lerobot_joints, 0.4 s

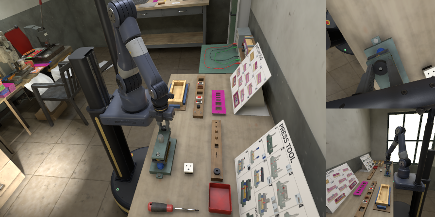R joints 42 21 123 0 37 56, 267 -183 970, 0 1 -100, 99 -13 -1, 27. Torso joints 576. Base. Camera 481 -894 1680, -22 75 -62, 98 18 -12
{"j1.pos": 41.8, "j2.pos": 21.1, "j3.pos": 122.5, "j4.pos": 0.3, "j5.pos": 36.9, "j6.pos": 55.7, "grip.pos": 25, "t1.pos": 576.0, "forward.pos": 0.0, "left.pos": 0.0, "turn_left.pos": 0.0}

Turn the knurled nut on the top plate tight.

{"j1.pos": 41.6, "j2.pos": 21.0, "j3.pos": 122.6, "j4.pos": -0.2, "j5.pos": 36.5, "j6.pos": 107.7, "grip.pos": 0, "t1.pos": 576.0, "forward.pos": 0.0, "left.pos": 0.0, "turn_left.pos": 0.0}
